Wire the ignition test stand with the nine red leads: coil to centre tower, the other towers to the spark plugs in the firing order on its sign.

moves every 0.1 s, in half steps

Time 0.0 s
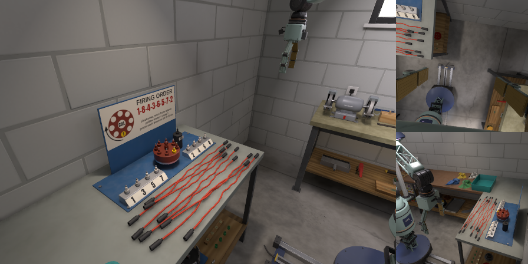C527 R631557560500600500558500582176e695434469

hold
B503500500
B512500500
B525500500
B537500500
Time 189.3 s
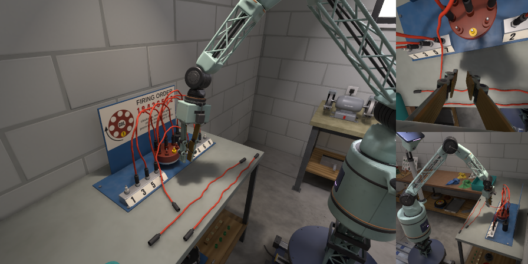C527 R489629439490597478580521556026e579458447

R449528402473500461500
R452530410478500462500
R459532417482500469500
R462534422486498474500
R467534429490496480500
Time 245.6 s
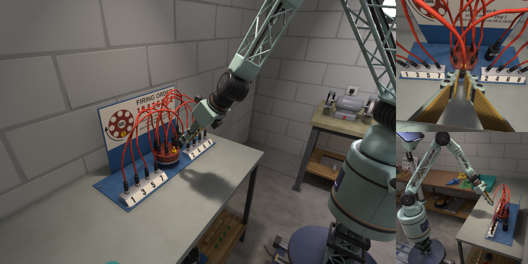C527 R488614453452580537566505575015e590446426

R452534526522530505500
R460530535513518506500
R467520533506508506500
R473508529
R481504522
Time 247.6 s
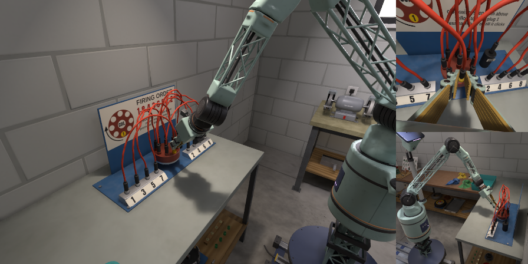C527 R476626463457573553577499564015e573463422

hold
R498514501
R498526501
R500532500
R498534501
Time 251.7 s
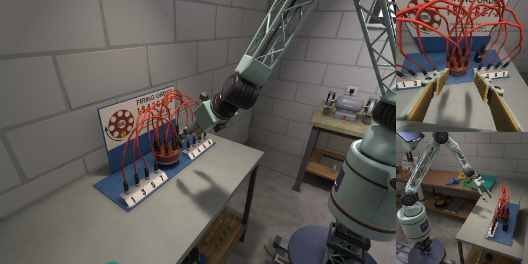C527 R496602445456572553577500564080e596442412

R543462468
R538466471
R533472477
R526478481
R515488490
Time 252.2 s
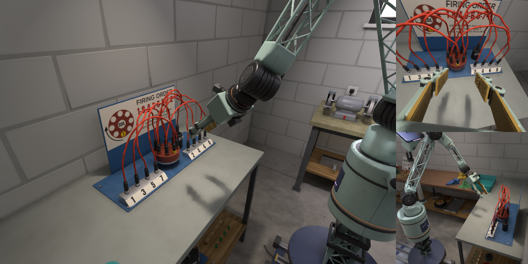C527 R506593438456572553577500564080e608435409

hold
hold
hold
hold
hold
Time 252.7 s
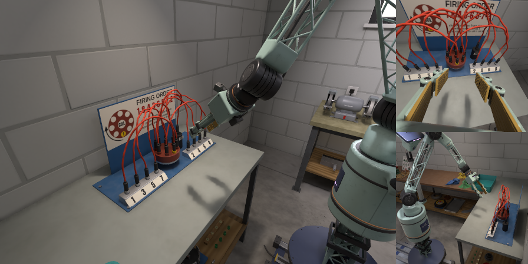C527 R507593437457573554577499563080e608434409

hold
hold
hold
hold
hold
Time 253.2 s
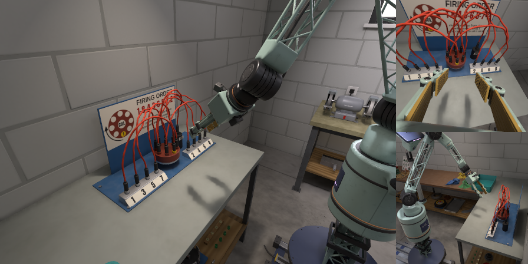C527 R507593437457573554577499563080e608434409

done
